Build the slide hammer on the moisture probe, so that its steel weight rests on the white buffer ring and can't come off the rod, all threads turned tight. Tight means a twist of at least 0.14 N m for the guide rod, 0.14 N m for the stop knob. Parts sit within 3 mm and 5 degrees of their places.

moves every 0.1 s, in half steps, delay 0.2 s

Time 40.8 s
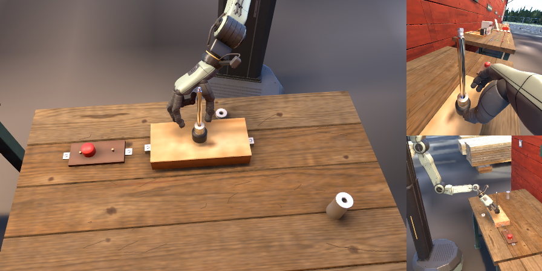C557 R495698395509587451402500481060t520517649i531595650m509596650r486548579e537647516

hold
R500500500
hold
hold
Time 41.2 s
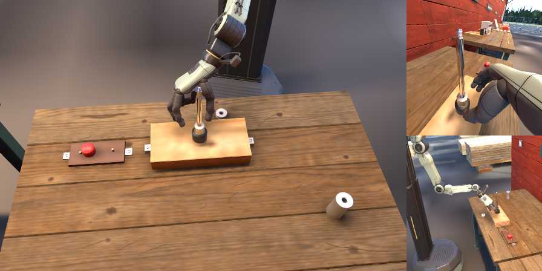C557 R495698395509587451402500481060t520517649i531595650m509596650r486548579e537647517

R456500497500498500500
R421500490
R449500481500498500500
R496500476500498500500
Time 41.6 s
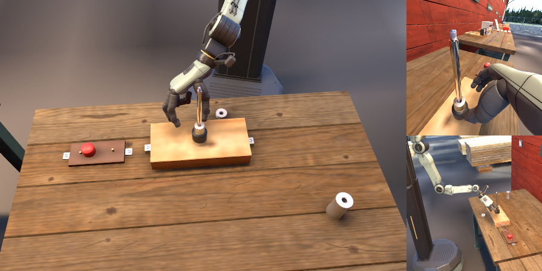C557 R489698395509587451402500480060t520517649i531595650m509596650r486548579e536646516

R524498483500498500500
R531500494500498500500
R530502490500498500500t504495501
R526502482500498500500t507492501
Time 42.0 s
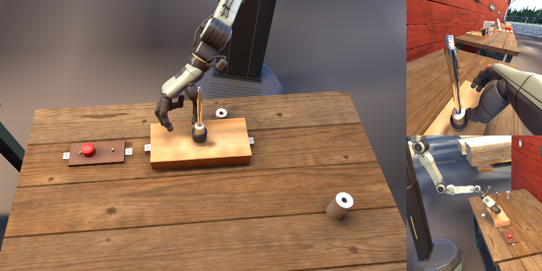C557 R487698391511587452402500478054t515523648i531595650m509596650r486548579e534645511

R518502474498498501500t509493501
R514500469498498501500t511496501
R521498471t512502501
R527496486500500500500t508506500
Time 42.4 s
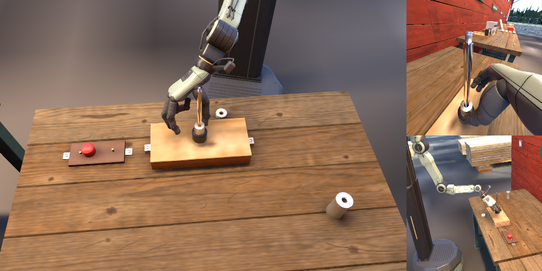C557 R492698389512587452403500476066t515510648i531595650m509596650r486548579e535645511

R515500531500498500500t501505500
R489500565t496503500
R448500547499498498500t495502500
R423498506
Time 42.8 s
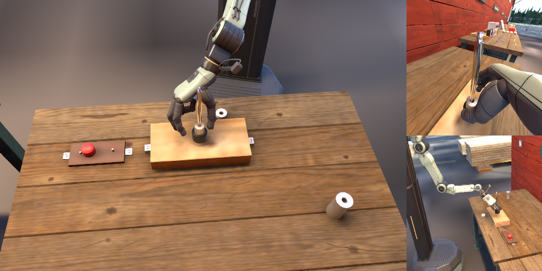C557 R495698390512587452403500475061t524515649i531595650m509596650r486548579e536645511

R451500478500498500500
R498504471
R524500483501498502500
R532498495
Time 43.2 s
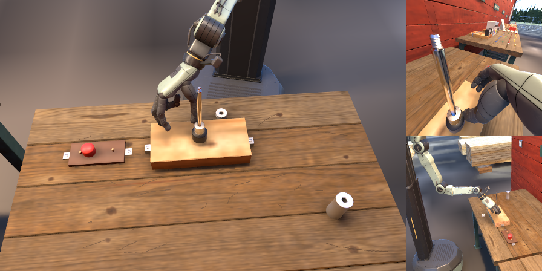C557 R484698391514587452404500473060t520517649i531595650m509596650r486548579e533645513

R531500494500498500500t504494500
R529502486499496498500t507491501
R520502476t509491501
R517500471498500501500t511495501
